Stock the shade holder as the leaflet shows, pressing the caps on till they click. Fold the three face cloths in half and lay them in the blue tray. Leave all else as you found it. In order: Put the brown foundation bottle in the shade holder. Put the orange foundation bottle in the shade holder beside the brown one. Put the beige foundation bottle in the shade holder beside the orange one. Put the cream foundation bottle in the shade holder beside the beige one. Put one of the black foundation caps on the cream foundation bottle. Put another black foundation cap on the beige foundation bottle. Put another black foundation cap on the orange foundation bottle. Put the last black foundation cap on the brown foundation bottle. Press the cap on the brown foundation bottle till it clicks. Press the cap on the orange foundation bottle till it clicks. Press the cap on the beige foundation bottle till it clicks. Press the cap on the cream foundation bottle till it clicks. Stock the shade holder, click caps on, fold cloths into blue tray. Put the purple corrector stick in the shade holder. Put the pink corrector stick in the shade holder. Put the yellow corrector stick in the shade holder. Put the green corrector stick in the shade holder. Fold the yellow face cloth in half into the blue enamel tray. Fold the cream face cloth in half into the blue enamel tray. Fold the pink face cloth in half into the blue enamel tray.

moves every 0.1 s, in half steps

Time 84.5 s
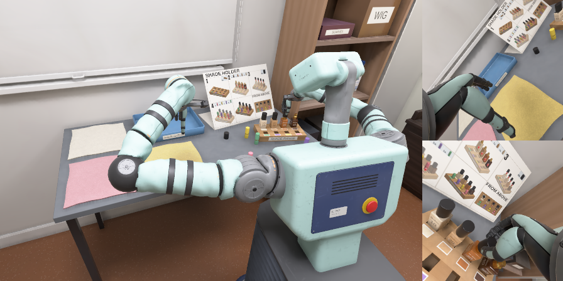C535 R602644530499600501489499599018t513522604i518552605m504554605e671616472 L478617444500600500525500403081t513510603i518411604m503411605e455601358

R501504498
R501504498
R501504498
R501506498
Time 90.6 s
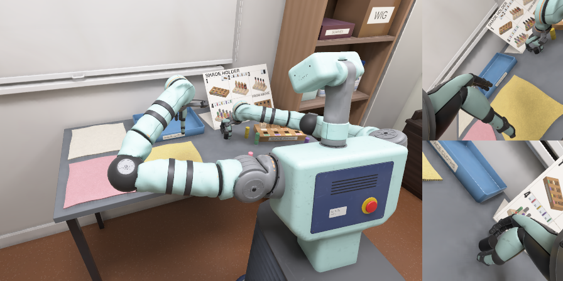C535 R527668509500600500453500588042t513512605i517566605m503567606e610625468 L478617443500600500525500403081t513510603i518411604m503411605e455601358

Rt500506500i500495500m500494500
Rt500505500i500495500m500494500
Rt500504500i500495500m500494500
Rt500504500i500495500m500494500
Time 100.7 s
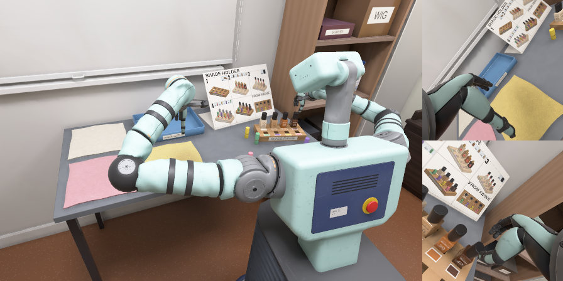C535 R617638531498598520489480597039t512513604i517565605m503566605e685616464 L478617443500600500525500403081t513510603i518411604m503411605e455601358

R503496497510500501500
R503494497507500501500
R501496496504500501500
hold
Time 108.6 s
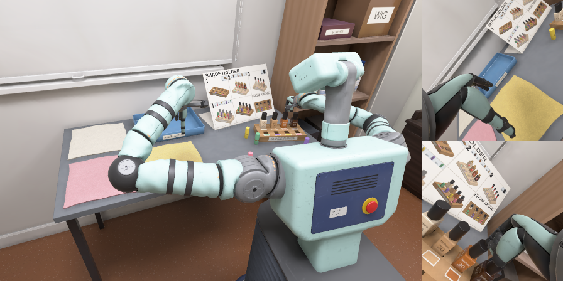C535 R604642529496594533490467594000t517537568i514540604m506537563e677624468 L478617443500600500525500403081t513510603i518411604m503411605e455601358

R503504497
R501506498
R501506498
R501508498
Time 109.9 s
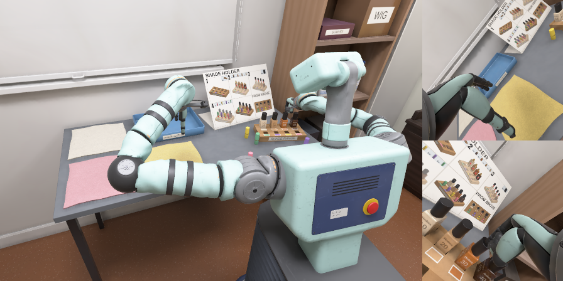C535 R604644529496595532490467594000t517537568i514541605m506537563e677625467 L478617443500600500525500403081t513510603i518411604m503411605e455601358

Ri500499500
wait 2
R503514503i500498499
R503504503
R503496503i501497499
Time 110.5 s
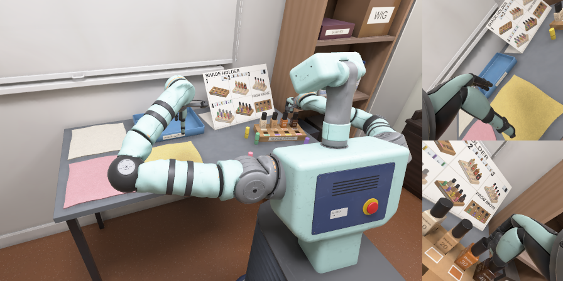C535 R604644529496595532490468594000t517537568i514541605m506537563e677625468 L478617443500600500525500403081t513510603i518411604m503411605e455601358

R501486498i500499500
R498480496
R493476496
R483484496
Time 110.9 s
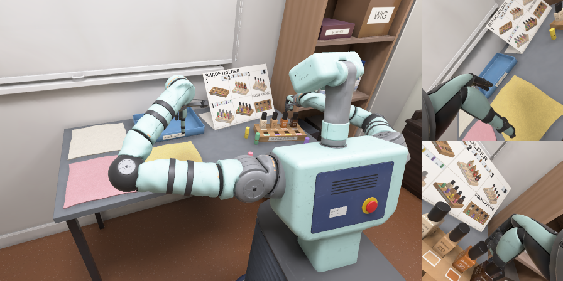C535 R603641529497595531490469595000t517537568i514540605m506537563e676623469 L478617444500600500525500403081t513510603i518411604m503411605e455601358

R473494495
R468498494
R467500493
R470498495
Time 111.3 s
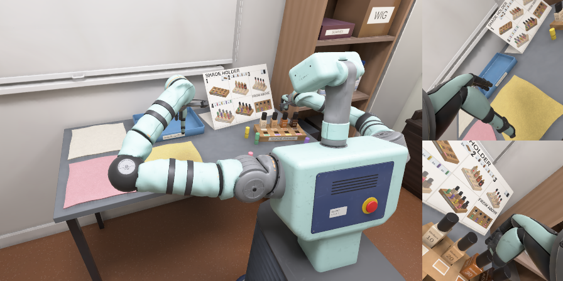C535 R596640528497595531490469595000t517537568i514540605m506537563e670624471 L478617444500600500525500403081t513510603i518411604m503411605e455601358

R474496497
R478500495
R483502496
R493504496
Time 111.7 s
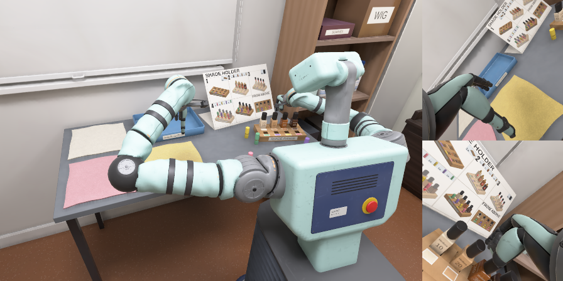C535 R591640528497595531490469595000t517537568i514540605m506537563e665625472 L478617443500600500525500403081t513510603i518411604m503411605e455601358

R500506497
R501506498
R503506500
R501508498
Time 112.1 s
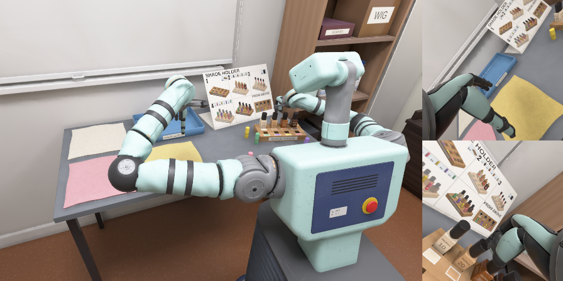C535 R590642528497595531490469595000t517537568i514540605m506537563e664626472 L478617443500600500525500403081t513510603i518411604m503411605e455601358

R501508498
R503506497
R503508497
R503512500
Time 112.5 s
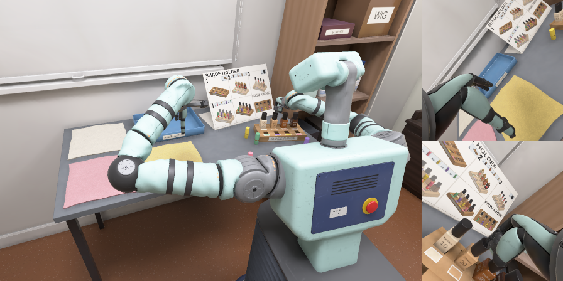C535 R590643527496595531490468594000t517537568i514541605m506537563e665627472 L478617443500600500525500403081t513510603i518411604m503411605e455601358

R503514500
R503516500
R503518503
R503518503
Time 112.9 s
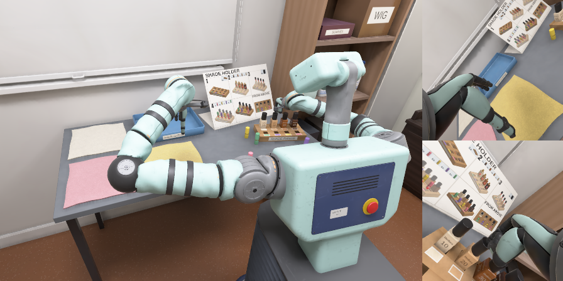C535 R590644527496595532490468594000t517537568i514542605m506537563e665627472 L478617443500600500525500403081t513510603i518411604m503411605e455601358

Ri501497499
hold
Ri501496499
hold
R502512501i500496498
R502504501
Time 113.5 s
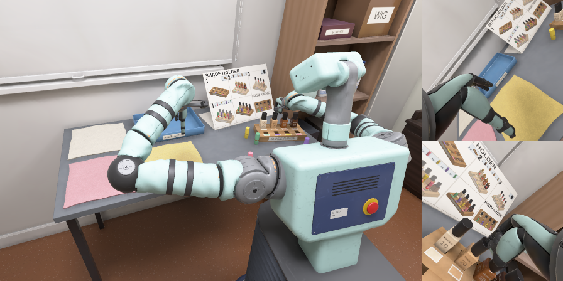C535 R590644527496595532490468594000t517537568i514541605m506537563e665627472 L478617443500600500525500403081t513510603i518411604m503411605e455600358

R503494500i500497499e500488503
R501486498
R498478496i500498499
R494476495i500501500
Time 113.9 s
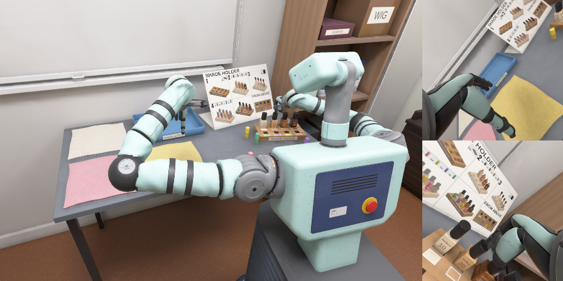C535 R590642528497595531490469595000t517537568i515537604m506537563e664625473 L478617444500600500525500403081t513510603i518411604m503411605e455601358

R483484496
R473494498i499504502
R469498497i499503501
R467498496
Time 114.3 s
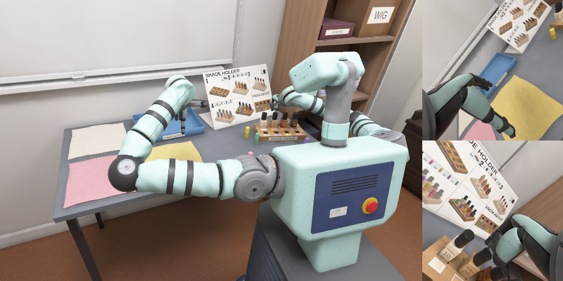C535 R584640527497595531490469595000t517537568i515539604m506537563e659624474 L478617444500600500525500403081t513510603i518411604m503411605e455601358

R470498495
R473498495
R477498496
R484500497
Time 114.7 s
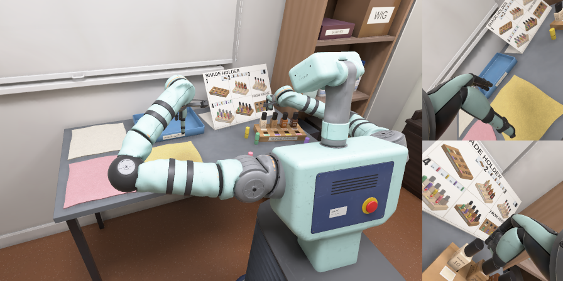C535 R578640527497595531490469595000t517537568i514540604m506537563e652625475 L478617443500600500525500403081t513510603i518411604m503411605e455601358

R494504498
R500506497
R501508498
R501508498
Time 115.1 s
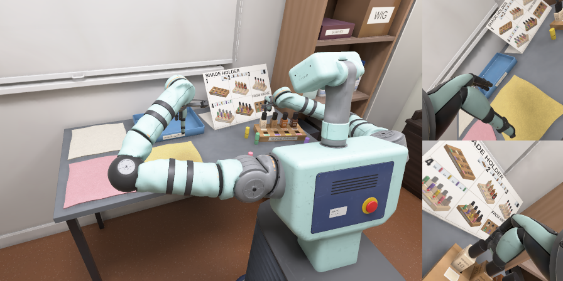C535 R576642527497595531490469595000t517537568i514540604m506537563e651626475 L478617443500600500525500403081t513510603i518411604m503411605e455601358

R501506498
R503506497
R503506497
R501508498i500499500
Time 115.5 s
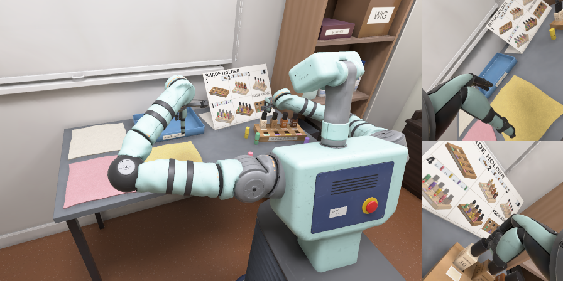C535 R576643526497595531490469594000t517537568i514540605m506537563e651627475 L478617443500600500525500403081t513510603i518411604m503411605e455601358

R503512500
R503514500
R503516500
R502518501
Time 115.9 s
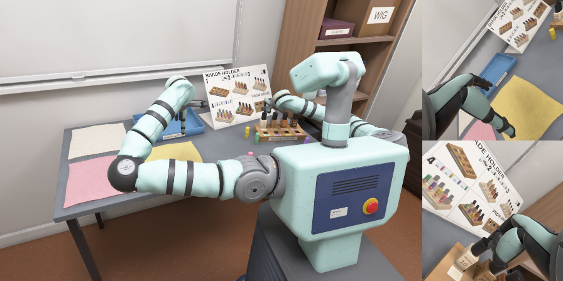C535 R576644526496595532490468594000t517537568i514541605m506537563e652627474 L478617443500600500525500403081t513510603i518411604m503411605e455601358

R503518503
hold
hold
R503512503
R503504503
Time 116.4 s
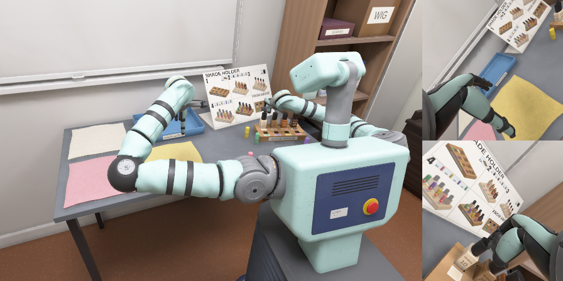C535 R576644526496595532490468594000t517537568i514541605m506537563e652627474 L478617443500600500525500403081t513510603i518411604m503411605e455600358

R503494500
R503486500496500499500i500498499
R501482498491500498500
R501480498486500498500i500501500e489476507
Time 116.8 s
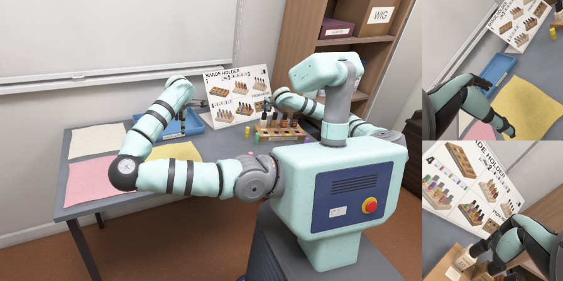C535 R576642527497596528490472595000t517537568i515538604m506537563e651626475 L478617444500600500525500403081t513510603i518411604m503411605e455601358

R500482500480500499500i499503501
R499484502477500499500
R499486504479500498500i500501501
R500488503480500499500i500501500
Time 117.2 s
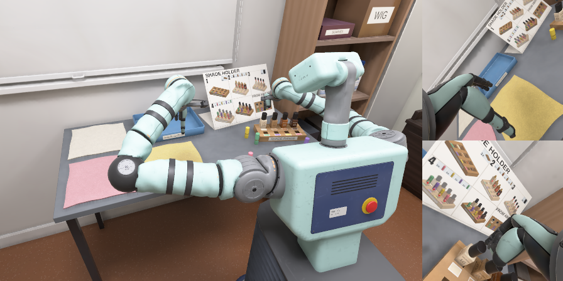C535 R575639527499599512490488599000t517537568i515539604m506537563e647620476 L478617443500600500525500403081t513510603i518411604m503411605e455601358

R502488501484500500500i500501500
R502488501487500500500
R500490500490500499500i500499500
R501494498493500499500
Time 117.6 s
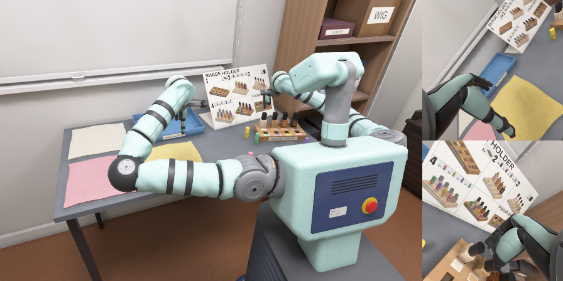C535 R575638527499600502489498599000t517537568i515540604m506537563e644618477 L478617443500600500525500403081t513510603i518411604m503411605e455601358

Ri500499500
Ri500501500
hold
hold
Rt500500501i499504501
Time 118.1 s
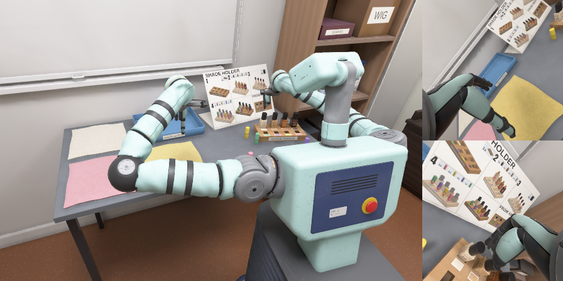C535 R575637527500600500489500599000t517537568i515538604m506537563e644617477 L478617443500600500525500403081t513510603i518411604m503411605e455601358

Rt500500512i499517504m499501509
Rt498486531i499533504m498512529
Rt496462534i502543500m498537539
Rt496454521i503532498m499548530
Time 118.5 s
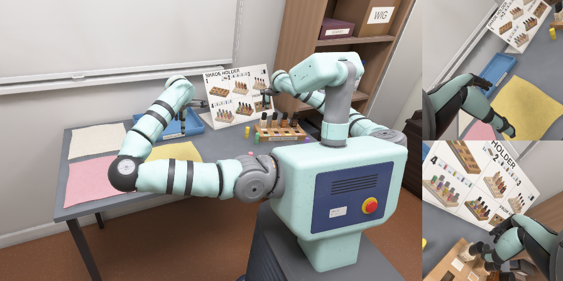C535 R575637527500600500489500599038t514515602i515573608m503558600e644617477 L478617443500600500525500403081t513510603i518411604m503411605e455601358

Rt498467507i504523496m500536513
Rt499484499m500521502
Rt500494499m500509500
hold
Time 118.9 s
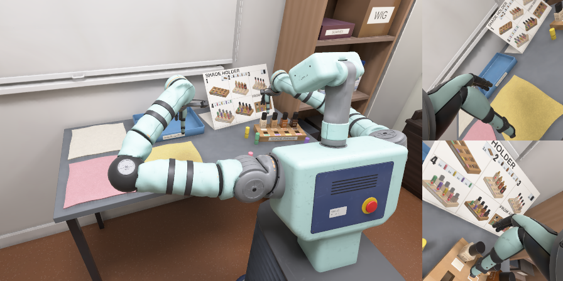C535 R575637527500600500489500599080t513490603i518588604m503589606e644617477 L478617443500600500525500403081t513510603i518411604m503411605e455601358

hold
R504502498t500501500i500499500m500500499
R504506498t500506501i500493501m500494500
R503508497t500512501i500488501m500488500
R501510498t499515501m500488500
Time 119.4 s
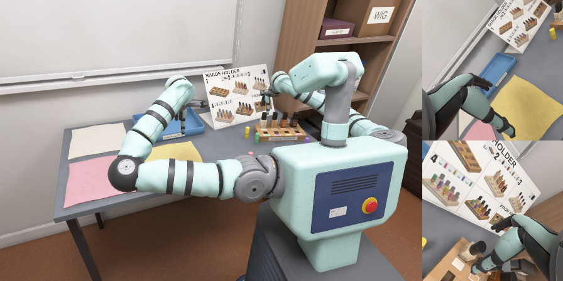C535 R575639527500600500489500599073t513496604i518580607m503583605e644618477 L478617443500600500525500403081t513510603i518411604m503411605e455601358

R501512498t499513500i500495498m500488500
R503512497t500512500i500494499m500488500
R503510497t500505500i500491500m500493500
R504510498t500505500i500495500m500495500
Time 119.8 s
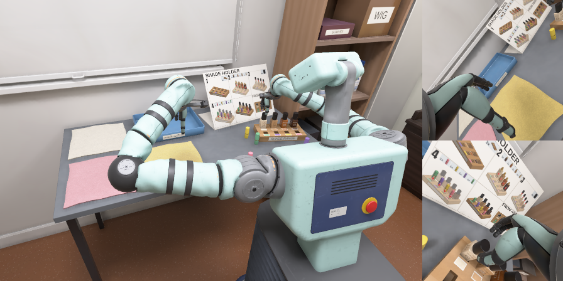C535 R575642527500600500489500599046t513510605i518570606m503569605e645620476 L478617443500600500525500403081t513510603i518411604m503411605e455601358

R504512498i500495500m500497500
R503512497i500499500m500498500
R501510498t501507499i500496499m500497499
R501508498500498500500t500501500i500498500m500499500
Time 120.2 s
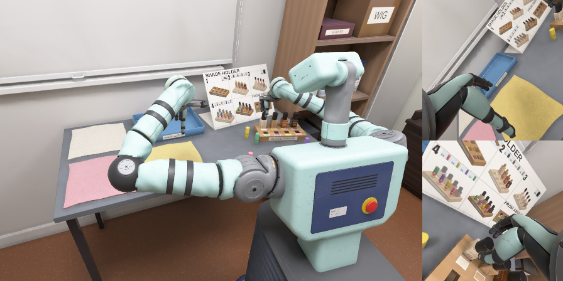C535 R575645527500600500489500599039t513514604i518566605m504566605e645622476 L478617443500600500525500403081t513510603i518411604m503411605e455601358

R503506497t500499500i500499500
R503506497i500501500
R503504497
R503504497
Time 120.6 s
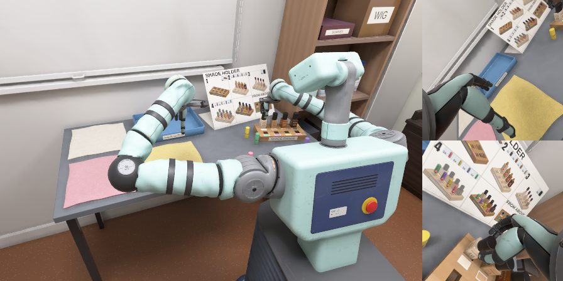C535 R575647527500600500489500599039t513513604i518565605m504565605e645623476 L478617443500600500525500403081t513510603i518411604m503411605e455601358

hold
hold
hold
Rt500505500i500495500m500495500
R503496500
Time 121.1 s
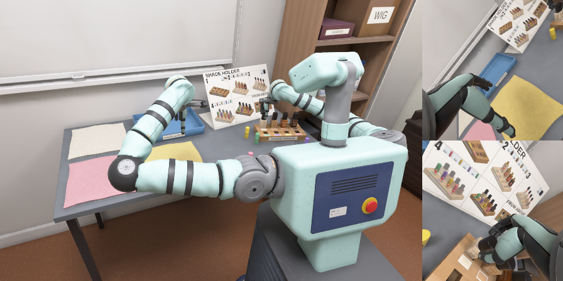C535 R575648527500600500489500599037t513514604i518565605m504564605e645623476 L478617443500600500525500403081t513510603i518411604m503411605e455601358

Rt500505500m500495500
Rt500504500i500496500m500495500
Rt500504500i500496500m500495500
Rt500504500i500496500m500495500
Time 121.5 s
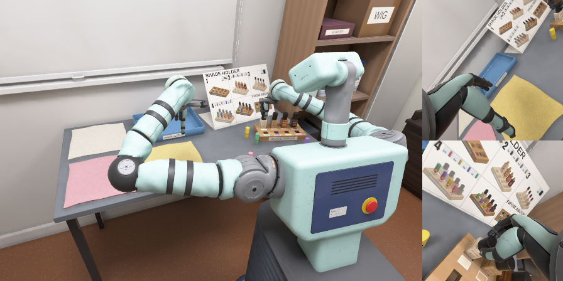C535 R575648527500600500489500599025t513520604i518559605m504557605e645623476 L478617443500600500525500403081t513510603i518411604m503411605e455601358

Rt500504500i500496500m500495500
Rt500504500i500496500m500495500
Rt500499500i500496500m500500499
Rm500500499
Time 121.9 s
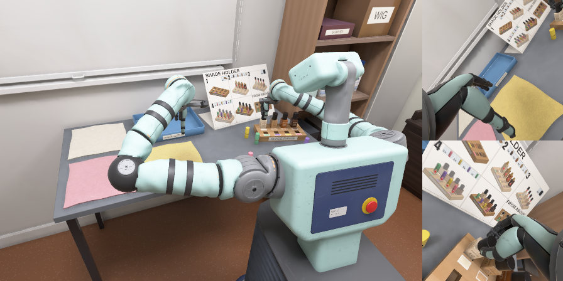C535 R575648527500600500489500599021t513520605i518554605m503555605e645623476 L478617443500600500525500403081t513510603i518411604m503411605e455601358

Rt500506499i500499500m500497499
Rt501512498i500497499m500495499
Rt500511498m500496499
Ri500496499m500495499
Rt500508498
hold
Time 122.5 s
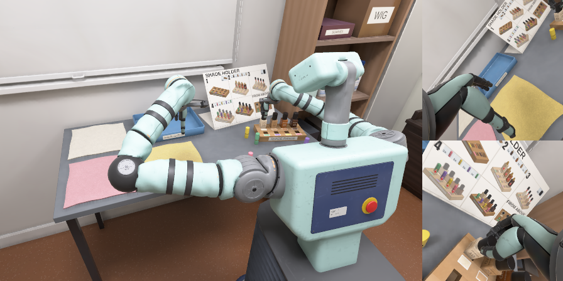C535 R575648527500600500489500599019t513522605i518554605m503554606e645623476 L478617443500600500525500403081t513510603i518411604m503411605e455601358

hold
R503494497
R503492497
R501490498
R501488498
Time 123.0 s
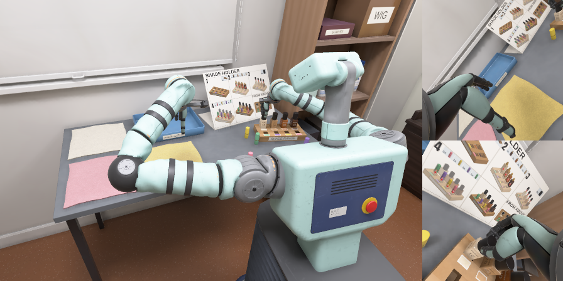C535 R575647527500600500489500599019t513522605i518554605m503554606e645623476 L478617444500600500525500403081t513510603i518411604m503411605e455601358

hold
hold
hold
R503498497t500510497i499495498m501494497
R503500497t501511497i499494498
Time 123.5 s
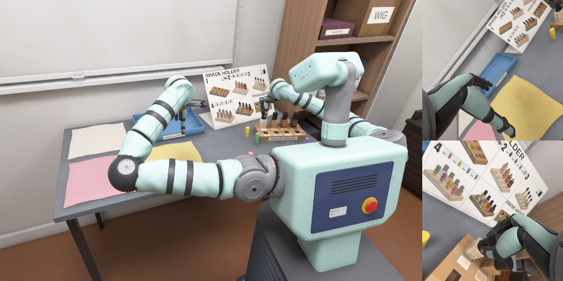C535 R575647527500600500489500599018t513522605i518554605m503554606e645623476 L478617444500600500525500403081t513510603i518411604m503411605e455601358

R504502498t501512497
R503502500
R501500498
Rt500512497
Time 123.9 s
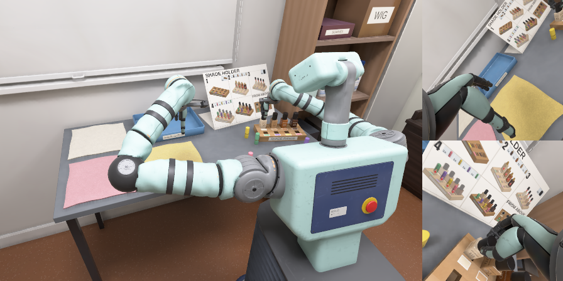C535 R575648527500600500489500599018t513522605i517554605m504553605e645623476 L478617444500600500525500403081t513510603i518411604m503411605e455601358

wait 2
Rt500506499i500497499m500497499
Rt501500500i500499500m500499500
Rt500499500i500501500m500501500
Rt500499500i500502500m500502500
R503498497t500498500i500503500m500503500
Rt500497500i500503500m500503500
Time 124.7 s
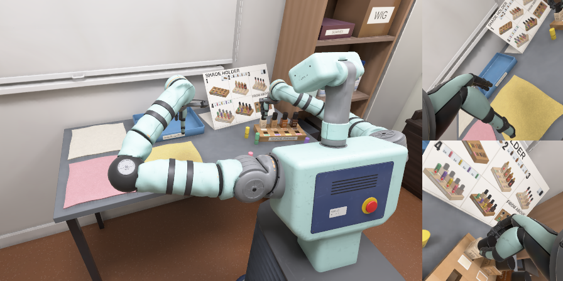C535 R575648527500600500489500599024t513520605i518557605m504556606e645623476 L478617443500600500525500403081t513510603i518411604m503411605e455601358

Rt500493500i500508500m500509500
Ri500508500m500509500
hold
Ri500503500
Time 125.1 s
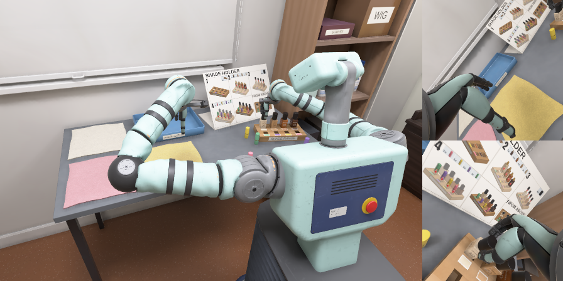C535 R575648527500600500489500599039t513513605i518565605m504566606e645623476 L478617443500600500525500403081t513510603i518411604m503411605e455601358

Rt499499499
hold
Rt499500500
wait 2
R514496499
R524496499
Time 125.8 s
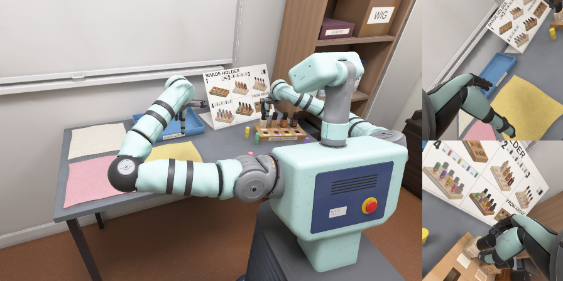C535 R577648527500600500489500599039t512513605i518565605m504566606e646623476 L478617444500600500525500403081t513510603i518411604m503411605e455601358

R531496500
R536496501500502500500
R534498500
R531498500
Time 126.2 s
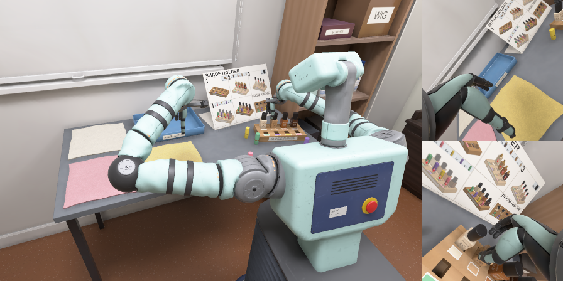C535 R584648528500600500489500599039t512513605i518565605m504566606e652624475 L478617443500600500525500403081t513510603i518411604m503411605e455601358

R528496500
R527496499498500499500
R521496500
R516496500
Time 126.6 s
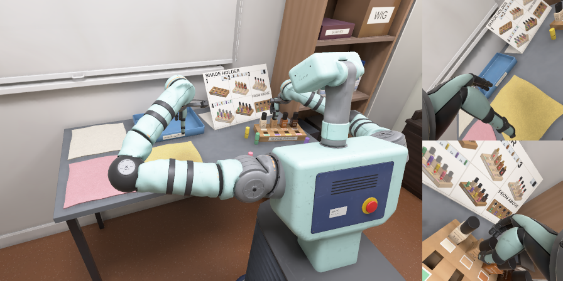C535 R588648528500600500489500599039t512513605i518565605m504566606e656624475 L478617443500600500525500403081t513510603i518411604m503411605e455601358

R510498498
hold
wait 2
Rt500505500i500495500m500494500
hold
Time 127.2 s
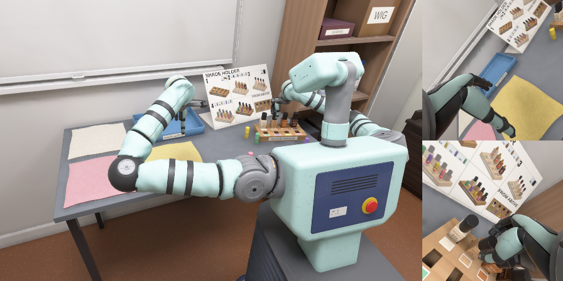C535 R589648528501600500489501599037t512514605i518564605m504565606e657624474 L478617443500600500525500403081t513510603i518411604m503411605e455601358

Rt500505500i500495500m500494500
Rt500505500i500495500m500494499
Rt500505500i500496500m500494500
Rt500505500i500495500m500494500
